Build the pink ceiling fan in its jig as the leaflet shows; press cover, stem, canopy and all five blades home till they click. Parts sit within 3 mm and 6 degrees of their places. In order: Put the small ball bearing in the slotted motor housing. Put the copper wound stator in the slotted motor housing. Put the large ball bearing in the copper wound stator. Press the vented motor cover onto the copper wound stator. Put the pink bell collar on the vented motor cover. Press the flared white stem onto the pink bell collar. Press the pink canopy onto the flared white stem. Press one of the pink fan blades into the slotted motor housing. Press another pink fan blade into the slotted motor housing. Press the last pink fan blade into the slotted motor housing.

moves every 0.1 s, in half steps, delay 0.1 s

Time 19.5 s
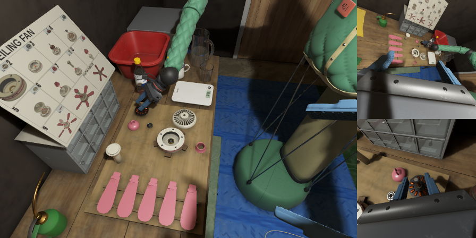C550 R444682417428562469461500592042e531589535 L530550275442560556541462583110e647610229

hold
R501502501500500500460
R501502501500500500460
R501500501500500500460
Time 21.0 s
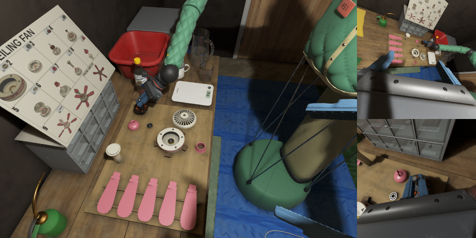C550 R445676417428562469461500592011e531586536 L531550275442560556541462583110e647610229

R564466428499486501500e483484475
R572488417499484501500
R576502415500484500500
R578500414500484500500
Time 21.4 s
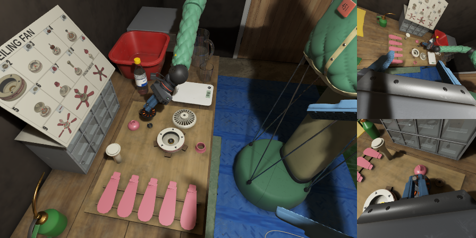C550 R459670400431562462451500587011e528582532 L531550275442560556541462583110e647610229

R575500417500484500500
R576500415500484500500
R578500416499484499500
R572504422497484500500
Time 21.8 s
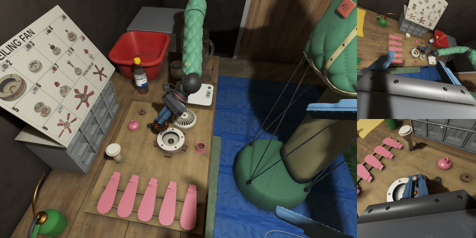C550 R475670381436562454441500581011e524585522 L531550275442560556541462583110e647609229

R550516448499490501500
R528526474500494500500
R508518494
R503506500
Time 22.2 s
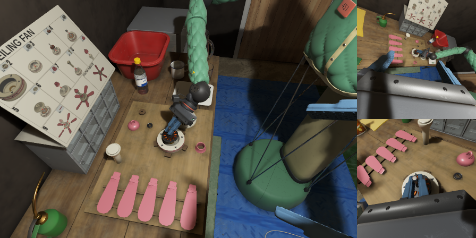C550 R483674371440562450436500577011e523590514 L531550275442560556541462583110e647609229

hold
hold
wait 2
R503512503
R506526503
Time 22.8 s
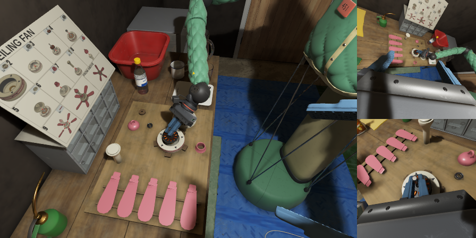C550 R483675371440562450436500577011e523591514 L531550275442560556541462583110e647609229

R506528503
R501520501
R501516501
R503512503
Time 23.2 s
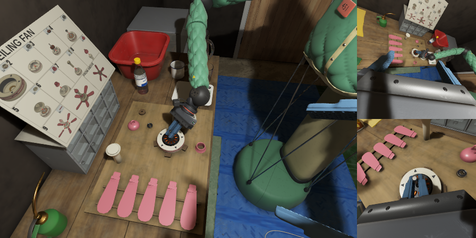C550 R484680371440562450436500577011e524594513 L531550275442560556541462583110e647609229

R503506503
hold
hold
R501502501500500500521
hold
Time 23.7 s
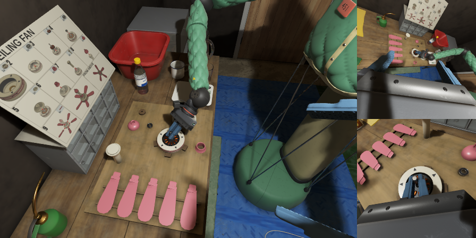C550 R484682371440562450436500577011e524596513 L531550275442560556541462583110e647609229

hold
hold
hold
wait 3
R514486514
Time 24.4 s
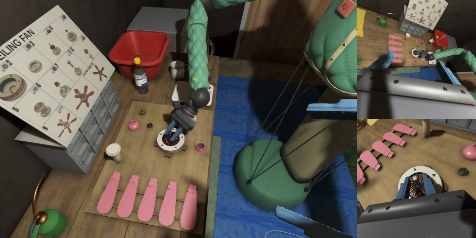C550 R484682371440562450436500577032e524596513 L531550275442560556541462583110e647609229

R526474528500502500516
R531470546500504500500
R521478562500506500500
R481504560500510500500
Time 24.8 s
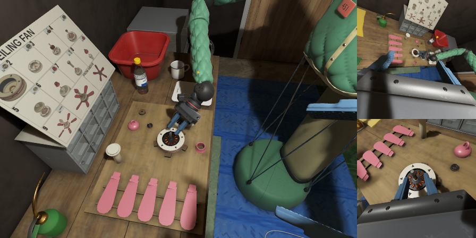C550 R489676378439562451438500578047e525593519 L531550275442560556541462583110e647609229

R440526553500514500500
R417526545500514500500
R407514541500512500500e496486501
R407502539500510500500e491478497
